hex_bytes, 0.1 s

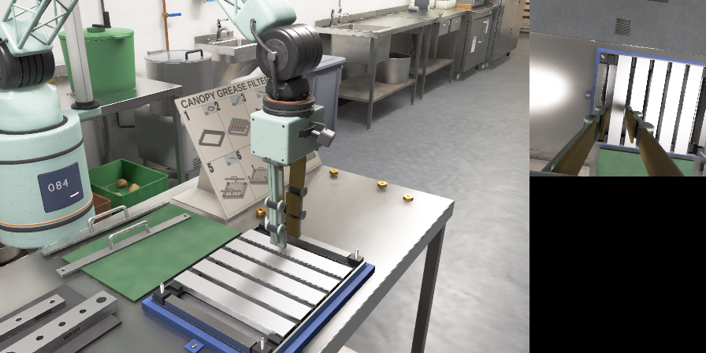R 40 474 810, 0 100 0, -61 0 -80, 36. Base. Camera 1422, 0 41 91, 100 0 0

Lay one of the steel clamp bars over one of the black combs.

7D980D7AA800800800914800800800
